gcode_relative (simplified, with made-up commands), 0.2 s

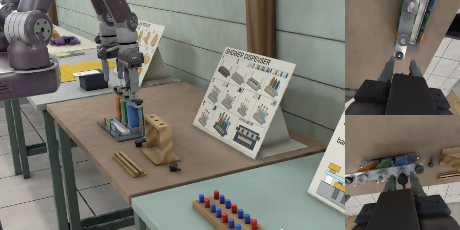R 412 29 166, 0 -1 -100, 3 -100 1, 40. L 403 216 171, -1 0 -100, -100 -4 1, 42. Base. Camera -170 -1814 615, 35 89 -28, 92 -38 -7

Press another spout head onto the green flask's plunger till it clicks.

T1 G91 G1 X-0.3 Y-0.1 Z0.1
T2 G91 G1 X-0.3 Y0.1 Z0.1
